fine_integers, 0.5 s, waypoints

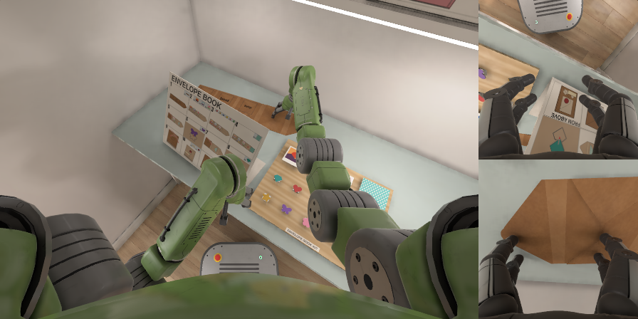R 704 -235 18, 18 -7 -98, 40 91 1, 126, tips 18 -70 146, 18 73 146, -18 70 147, -18 -70 147. L 294 27 92, 15 -2 -99, 15 99 0, 74, tips 18 45 147, 18 -45 147, -18 -45 147, -18 45 147. Base. Head 0 60. Camera 99 1 682, 50 0 -87, 0 -100 0
70398,-23537,1750,6078,28803,-512,12610,1840,-7040,14644,1842,7283,14555,-1842,6975,14692,-1842,-6979,14691,29393,2671,9218,2265,29828,-180,7353,1843,4472,14711,1842,-4481,14669,-1842,-4481,14669,-1842,4480,14670,0,0,0,-10,10496

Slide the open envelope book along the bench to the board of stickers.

68266,-31369,1248,5938,28817,-570,11251,1842,-7045,14676,1842,6750,14716,-1842,6984,14700,-1842,-6982,14701,29409,2611,9221,2265,29831,-164,7401,1842,4495,14711,1842,-4548,14669,-1842,-4548,14669,-1842,4547,14670,2,3,-2,-7,10481
